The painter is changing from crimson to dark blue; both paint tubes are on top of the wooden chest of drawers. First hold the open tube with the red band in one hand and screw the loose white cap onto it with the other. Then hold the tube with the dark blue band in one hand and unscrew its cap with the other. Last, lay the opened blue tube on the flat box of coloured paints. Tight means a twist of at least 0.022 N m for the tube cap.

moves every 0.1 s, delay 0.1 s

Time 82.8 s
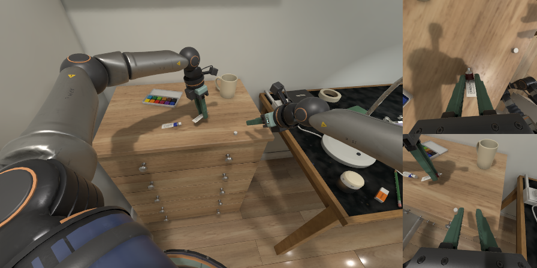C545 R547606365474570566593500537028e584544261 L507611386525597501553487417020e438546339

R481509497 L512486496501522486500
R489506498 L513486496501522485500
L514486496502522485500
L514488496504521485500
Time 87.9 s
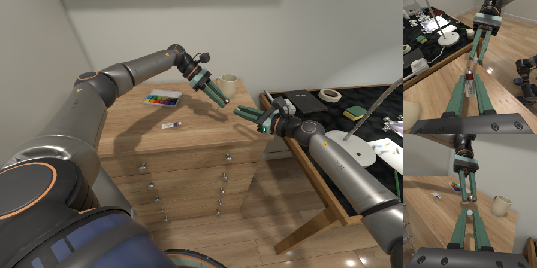C545 R535593370436521574570477567013e584577255 L526593380573562471457509410020e441556339

R500480500516494503500 L502494494
R499492500
hold
hold
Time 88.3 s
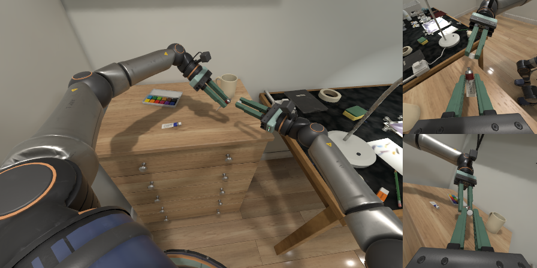C545 R535586370430505572567468567013e578582256 L527592378574561473458510410020e438555339

L507502495
L514504490e502498501
L514504490
L509501494
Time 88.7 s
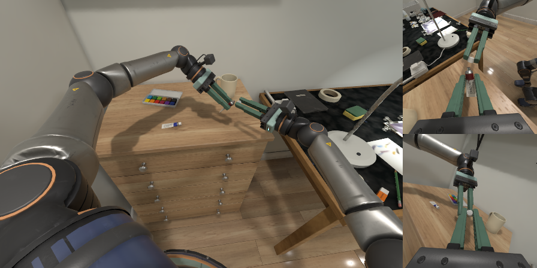C545 R535586371430505572567467567013e578582256 L531593375574561473458510410020e439555339

L504500497
R500500500501500500500 L502499498
L501498498
R500500500 L500498499
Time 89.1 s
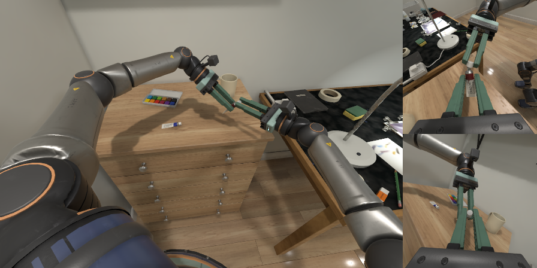C545 R535586370430505572567467567013e578582256 L533593374574561473458510410020e439555339

L500499499
L501500499
hold
hold
